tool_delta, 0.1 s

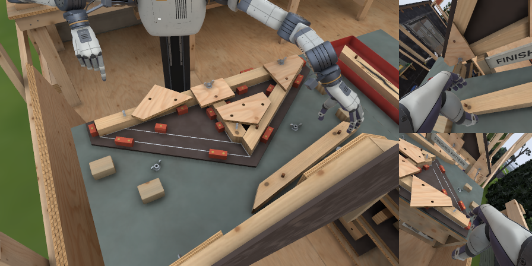R -331 644 758, 0 100 0, 42 0 -91, 59, tips 15 -4 124, 15 97 126, 6 44 74, -10 41 66, -22 39 59. L 443 700 572, 6 99 -12, -79 12 60, 77, tips 15 -1 125, 21 -92 126, 4 -93 126, -13 -93 122, -27 -94 107. Camera 817, 1 80 60, 100 -1 0

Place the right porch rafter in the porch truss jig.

R500500500500500500501t500499500i500500500m500500500r500500499l500500499 L554511503500499516499t500500500i500500500m500500500r500500500l500500500
